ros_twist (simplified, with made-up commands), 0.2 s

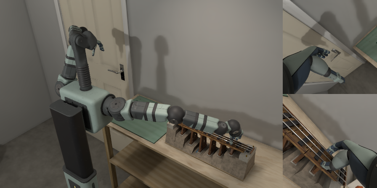R 413 -717 1026, 1 6 -100, 100 -6 1, 33, tips 13 16 105, 20 62 106, 5 62 106, -9 36 47. L 482 326 1309, 0 0 -100, -100 0 0, 81, tips 13 10 103, 18 -89 104, 3 -89 105, -11 -90 102. Base. Camera -814 -1076 2092, 67 53 -52, 60 -80 -6

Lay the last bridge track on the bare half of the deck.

right_twist: {linear: {x: 0.000, y: 0.000, z: 0.000}, angular: {x: 0.00, y: 0.00, z: 0.00}}
right_gripper: {position: 0.034}
right_thumb: {thumb_x: 0.000, thumb_y: 0.000, thumb_z: 0.000}
right_index: {index_x: 0.001, index_y: 0.006, index_z: 0.001}
right_middle: {middle_x: 0.000, middle_y: 0.000, middle_z: 0.000}
right_ring: {ring_x: 0.000, ring_y: 0.000, ring_z: 0.000}
left_twist: {linear: {x: 0.000, y: 0.000, z: 0.000}, angular: {x: 0.00, y: 0.00, z: 0.00}}
left_gripper: {position: 0.081}
left_thumb: {thumb_x: 0.000, thumb_y: 0.000, thumb_z: 0.000}
left_index: {index_x: 0.000, index_y: 0.000, index_z: 0.000}
left_middle: {middle_x: 0.000, middle_y: 0.000, middle_z: 0.000}
left_ring: {ring_x: 0.000, ring_y: 0.000, ring_z: 0.000}
cmd_vel: {linear: {x: 0.000, y: 0.000}, angular: {z: 0.00}}
